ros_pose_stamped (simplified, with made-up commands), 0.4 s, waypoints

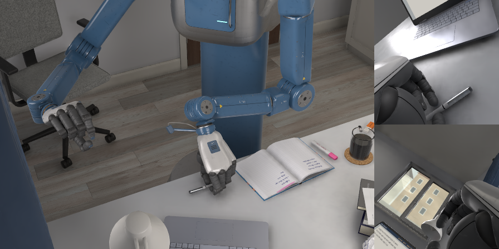R 714 -186 283, 47 77 -43, 16 40 90, 14, tips 24 41 155, 24 92 156, 9 62 106, -14 57 94, -30 55 85. L 501 111 -3, 0 0 -100, -71 -71 0, 5, tips 24 -46 154, 25 -85 156, 9 -62 105, -14 -57 94, -30 -56 84. Camera 1697 523 1247, -73 -30 -61, -36 93 -3
right_pose: {position: {x: 0.7143, y: -0.1858, z: 0.2833}, orientation: {x: 0.200, y: 0.821, z: 0.511, w: 0.160}}
right_gripper: {position: 0.0138}
right_thumb: {thumb_x: 0.0242, thumb_y: 0.0415, thumb_z: 0.1545}
right_index: {index_x: 0.0244, index_y: 0.0916, index_z: 0.1565}
right_middle: {middle_x: 0.0091, middle_y: 0.0615, middle_z: 0.1057}
right_ring: {ring_x: -0.0139, ring_y: 0.0572, ring_z: 0.0939}
right_little: {little_x: -0.0303, little_y: 0.0554, little_z: 0.0846}
left_pose: {position: {x: 0.5014, y: 0.1110, z: -0.0028}, orientation: {x: -0.924, y: 0.383, z: -0.001, w: 0.001}}
left_gripper: {position: 0.0053}
left_thumb: {thumb_x: 0.0244, thumb_y: -0.0464, thumb_z: 0.1543}
left_index: {index_x: 0.0254, index_y: -0.0846, index_z: 0.1558}
left_middle: {middle_x: 0.0089, middle_y: -0.0615, middle_z: 0.1052}
left_ring: {ring_x: -0.0143, ring_y: -0.0572, ring_z: 0.0940}
left_little: {little_x: -0.0305, little_y: -0.0555, little_z: 0.0845}

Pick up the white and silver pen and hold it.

right_pose: {position: {x: 0.7143, y: -0.1854, z: 0.2831}, orientation: {x: 0.200, y: 0.821, z: 0.511, w: 0.159}}
right_gripper: {position: 0.0136}
right_thumb: {thumb_x: 0.0243, thumb_y: 0.0417, thumb_z: 0.1545}
right_index: {index_x: 0.0240, index_y: 0.0915, index_z: 0.1567}
right_middle: {middle_x: 0.0089, middle_y: 0.0617, middle_z: 0.1060}
right_ring: {ring_x: -0.0141, ring_y: 0.0569, ring_z: 0.0940}
right_little: {little_x: -0.0301, little_y: 0.0548, little_z: 0.0849}
left_pose: {position: {x: 0.5001, y: 0.1105, z: -0.0049}, orientation: {x: -0.925, y: 0.380, z: 0.002, w: -0.002}}
left_gripper: {position: 0.0000}
left_thumb: {thumb_x: 0.0243, thumb_y: -0.0509, thumb_z: 0.1543}
left_index: {index_x: 0.0257, index_y: -0.0782, index_z: 0.1568}
left_middle: {middle_x: 0.0086, middle_y: -0.0615, middle_z: 0.1062}
left_ring: {ring_x: -0.0138, ring_y: -0.0566, ring_z: 0.0942}
left_little: {little_x: -0.0301, little_y: -0.0549, little_z: 0.0850}
